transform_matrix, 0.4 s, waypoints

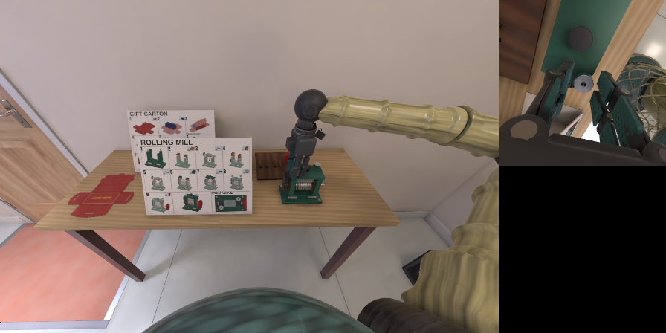R 543 -290 957, 0 -1 -100, -99 10 0, 35. Camera 133 -20 1360, 74 -17 -65, -23 -97 0
matrix: -0.104 -0.995 0.002 0.543 -0.995 0.104 -0.009 -0.290 0.009 -0.003 -1.000 0.957; gripper: 0.035

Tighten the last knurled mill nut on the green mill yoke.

matrix: 0.590 -0.808 0.001 0.543 -0.807 -0.590 -0.010 -0.290 0.009 0.006 -1.000 0.969; gripper: 0.042
